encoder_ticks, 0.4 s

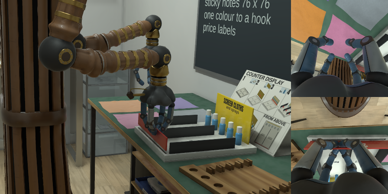R joints -10 -24 -11 115 -2 -89 -25, 330 -104 81, 2 5 -100, 71 70 4, 7, tips 0 -16 178, 13 -3 177, -1 10 178, -11 0 178. L joints 9 -6 4 115 0 -108 152, 470 331 178, 0 0 -100, 97 -26 0, 60, tips 0 40 179, 40 0 179, 0 -40 179, -40 0 179. Torso joints 643. Base. Camera -239 -1459 548, 35 91 -23, 94 -35 4
1933,1772,1928,3359,2022,1031,1767,7,0,-16,178,13,-3,177,-1,10,178,-11,0,178,2147,1977,2093,3351,2053,818,3783,60,0,40,179,40,0,179,0,-40,179,-40,0,179,643,0,0,2048

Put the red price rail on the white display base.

1934,1773,1929,3346,2024,1044,1765,0,-3,-2,169,-4,13,165,1,-22,153,18,-7,156,2147,1977,2093,3351,2053,818,3783,60,0,40,179,40,0,179,0,-40,179,-40,0,179,643,0,0,2048
